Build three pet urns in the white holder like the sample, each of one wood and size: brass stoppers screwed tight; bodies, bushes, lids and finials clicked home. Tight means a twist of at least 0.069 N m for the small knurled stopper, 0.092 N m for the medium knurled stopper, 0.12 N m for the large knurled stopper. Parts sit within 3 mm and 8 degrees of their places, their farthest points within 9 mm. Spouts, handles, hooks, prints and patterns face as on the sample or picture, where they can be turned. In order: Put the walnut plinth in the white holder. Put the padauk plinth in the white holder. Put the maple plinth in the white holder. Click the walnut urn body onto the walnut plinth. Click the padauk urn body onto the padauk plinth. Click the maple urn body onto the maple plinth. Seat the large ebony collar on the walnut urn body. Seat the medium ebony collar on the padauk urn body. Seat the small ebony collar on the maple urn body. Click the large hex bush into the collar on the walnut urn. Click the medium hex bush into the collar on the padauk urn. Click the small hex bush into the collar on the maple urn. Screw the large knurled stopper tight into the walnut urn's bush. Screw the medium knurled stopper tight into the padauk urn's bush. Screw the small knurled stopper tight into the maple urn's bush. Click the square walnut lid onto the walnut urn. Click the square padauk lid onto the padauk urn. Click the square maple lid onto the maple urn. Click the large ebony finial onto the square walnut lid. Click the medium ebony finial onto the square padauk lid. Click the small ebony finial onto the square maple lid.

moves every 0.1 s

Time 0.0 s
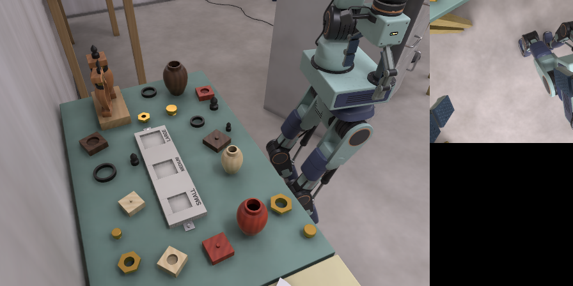C545 R591621433499600499479501598138e603532518

hold
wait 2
Re496500501
hold
hold
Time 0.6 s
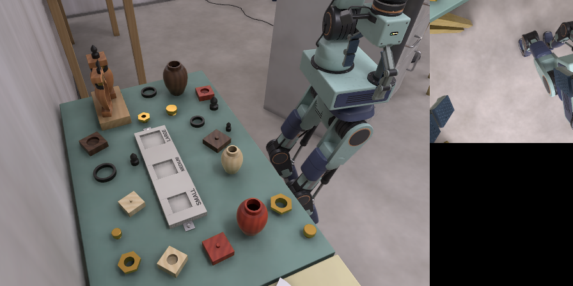C545 R591620433500600499479501598138e602532519

Re495500501
hold
hold
hold
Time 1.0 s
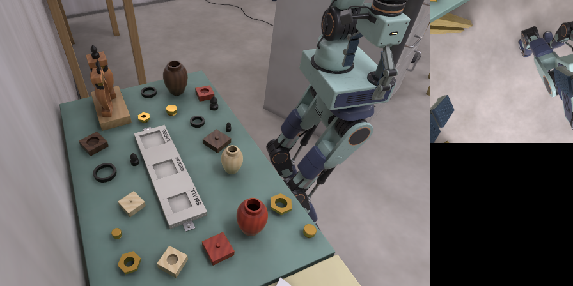C545 R591620433499600499479501598138e601532519

hold
B502501501
B506506504
B512512508
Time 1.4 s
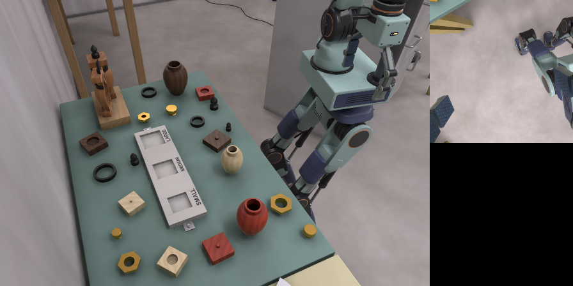C545 R591620431499600499478501598138e600532518

B519518512
B525524516
B530529520
B534532522
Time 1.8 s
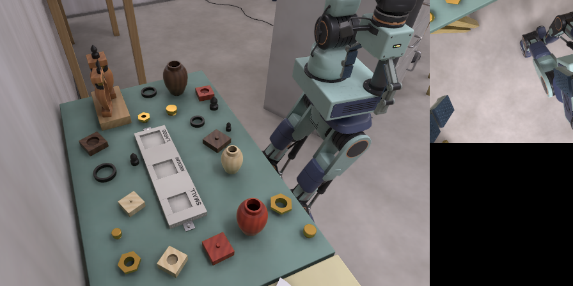C545 R587620417499600499473501596138e592532506

B536534523
B537536524
B536536524
B536535524
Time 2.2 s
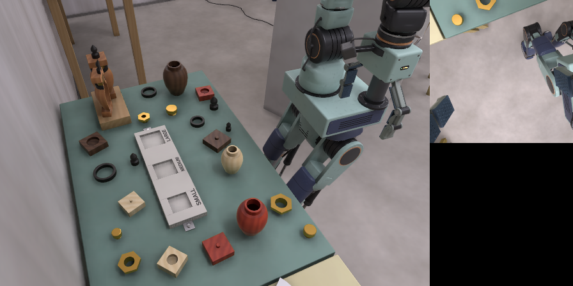C545 R582621397499600499466501594138e581532486

B533532522
B530529520
B526525517
B520518513
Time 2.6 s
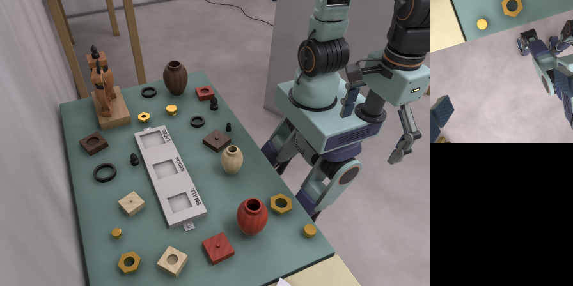C545 R579621380500600499461500592138e573532468

B514513509
B507507504
hold
hold
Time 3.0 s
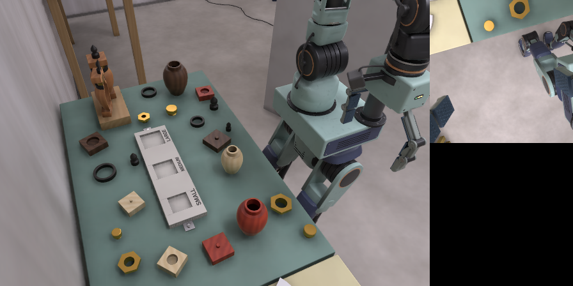C545 R579621377500600499460500592138e571532463

hold
hold
hold
R490502500500500500460
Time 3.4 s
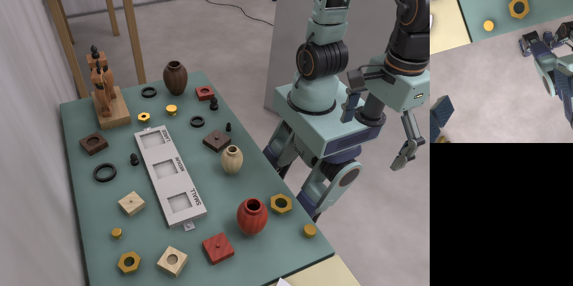C545 R579621377500600499460501592138e571532463

R478505499500500500460
R464508498500502500460
R455511498500503500460
R450512498500504500464
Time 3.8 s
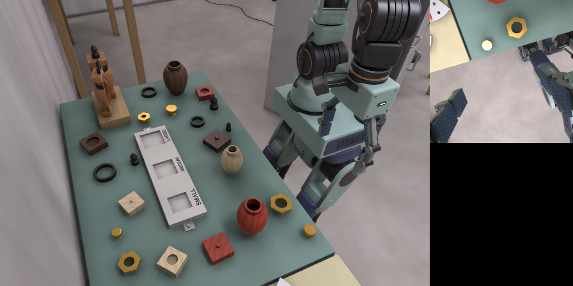C545 R562625377500600499463501593099e571532462

R449512498500506500500
R448511498500507501500
R448512498500509501500
R448512498500510501500
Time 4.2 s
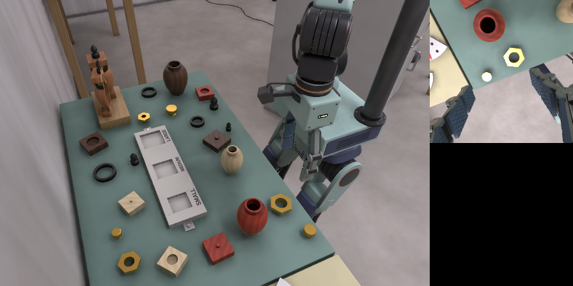C545 R539630376500600500474500597084e571532454

R448512498499511501500
R449512500499512501500
R449512502500512501500
R448513505500512501500e493508468
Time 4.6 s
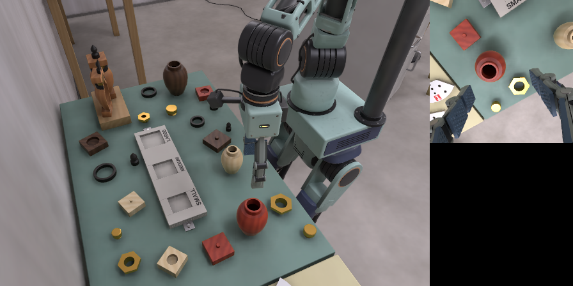C545 R517635376500600500491500600084e569534442

R449513506500511500500
R450512508500511501500
R450513511500512501500
R451513513499512501500
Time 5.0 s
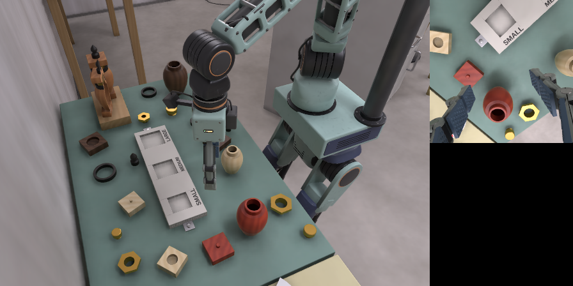C545 R495641380500600500509500600084e563539428

R452513514499511501500
R452512517500511501500
R452513519500511501500
R453513521500511501500
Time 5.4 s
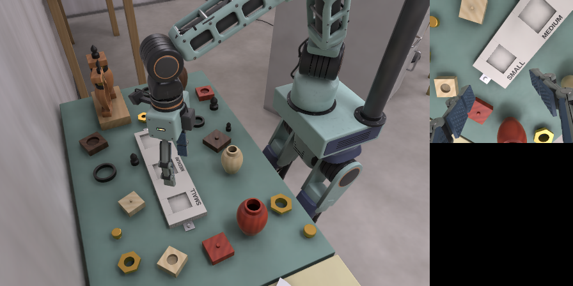C545 R474646387500600500525500597084e551546420

R454513523500512501500
R455513525500512500500
R456513527500512500500e469520493
R457512529500511501500e470520496
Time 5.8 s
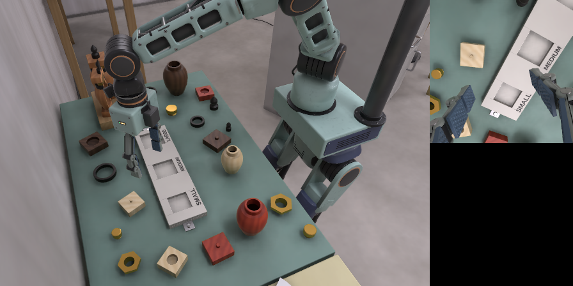C545 R456651397501600500540499591084e537554416

R459512531500511501500
R460512533500511501500
R461513533500512501500
R463513534500512501500
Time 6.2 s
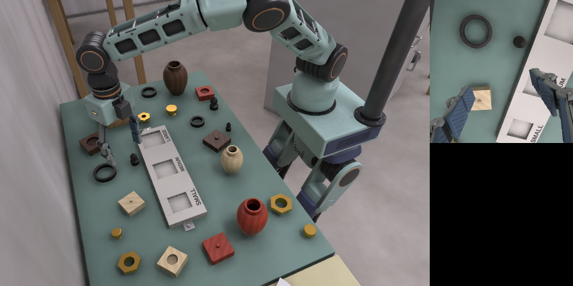C545 R437657412501600500558499582084e522563418

R463512535500511501500
R462511537500510501500
R463512536500509501500
R463512536500507501500
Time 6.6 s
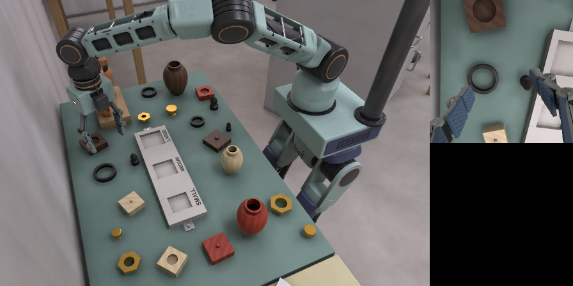C545 R422662426500600500568499573084e508574425

R464512536500505500500
R467512533499504500500
R472513528
R482514518500501501500
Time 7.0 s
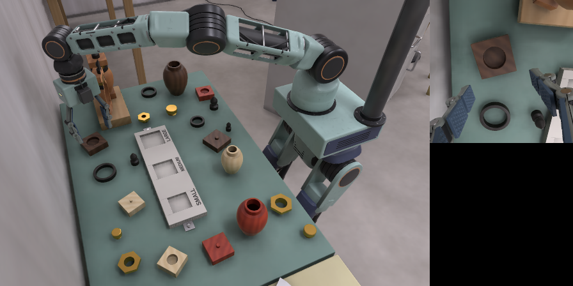C545 R407668441501600500572499569084e494588437

R491514507
R497508501
hold
hold
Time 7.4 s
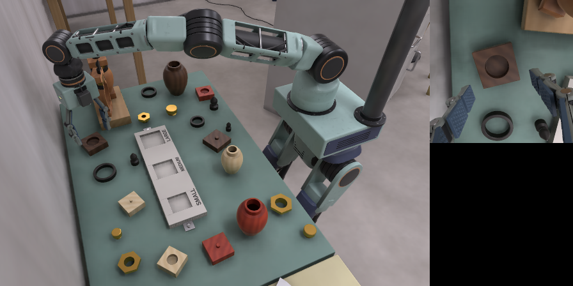C545 R405671442501600500572500569084e492591439

R500500500
R499501501
R495504504
R492508507500501500500
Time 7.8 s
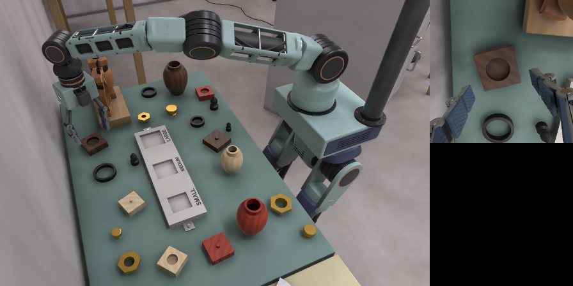C545 R405671443500600500572500569084e492592440

R492515506
R495519503
R498517501500500501500
R500512500
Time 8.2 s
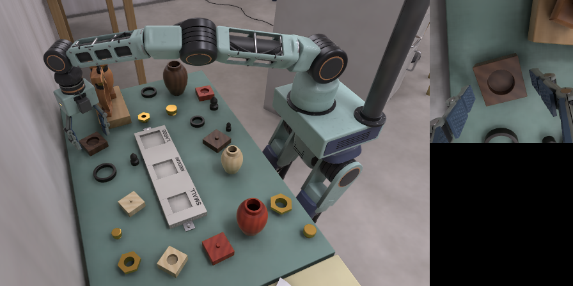C545 R402679445500600500573500568084e489598442

R500506499
hold
hold
R500500501500500500468
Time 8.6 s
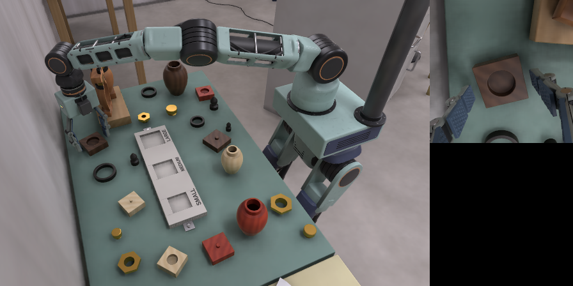C545 R402680444500600500573500568084e489598441

hold
R500500500
hold
hold
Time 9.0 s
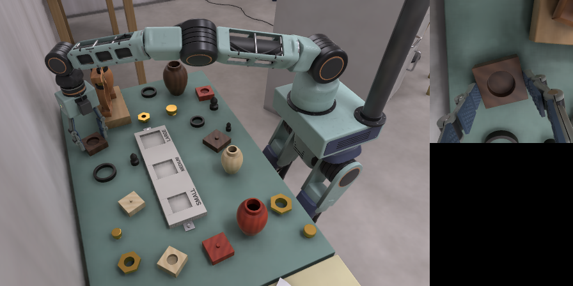C545 R402680444500600500573500568065e489598441

hold
hold
hold
R502490500
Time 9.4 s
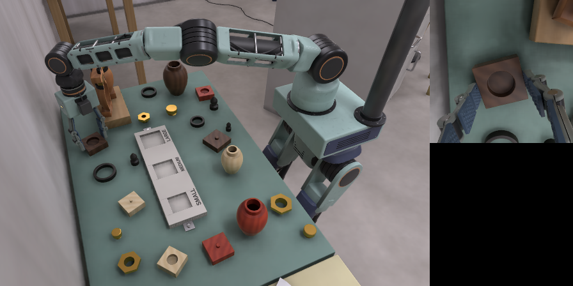C545 R402680444500600500573500568064e489598441

R506480500500501500500e506486493
R519479500500504500500
R534487500500507500500
R546491499501510500500
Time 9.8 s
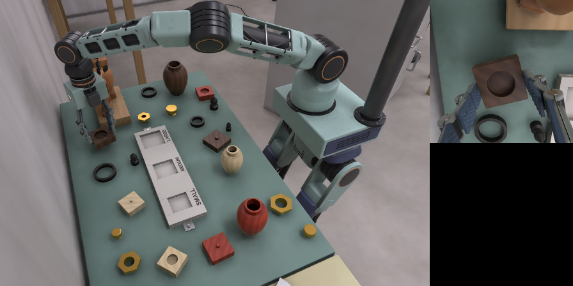C545 R413673445499600499578501563064e496585435

R553495500501512499500
R556497500501513498500
R556497500500513498500e536466482
R553497500500512499500
